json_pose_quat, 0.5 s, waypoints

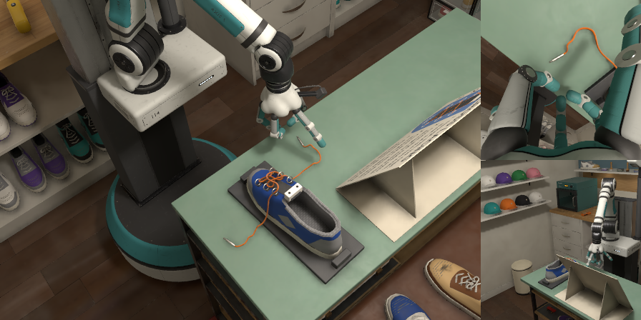R 471 154 62, 11 0 -99, -17 -98 -2, 18, tips 0 -16 133, 112 -36 129, 10 14 132, -10 14 133, -113 -36 129. Base. Camera 1087 -420 1114, -48 33 -81, 66 75 -8
{"arm": {"position": [0.471, 0.154, 0.062], "rotation": [0.007, -0.995, 0.087, -0.054], "gripper": 0.018, "thumb": [0.000, -0.016, 0.133], "index": [0.112, -0.036, 0.129], "middle": [0.010, 0.014, 0.132], "ring": [-0.010, 0.014, 0.133], "little": [-0.113, -0.036, 0.129]}, "base": [0.000, 0.000, 0.000]}

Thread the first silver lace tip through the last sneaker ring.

{"arm": {"position": [0.505, 0.180, -0.001], "rotation": [0.000, -0.986, 0.165, 0.000], "gripper": 0.017, "middle": [0.010, 0.013, 0.132], "ring": [-0.010, 0.013, 0.133]}}
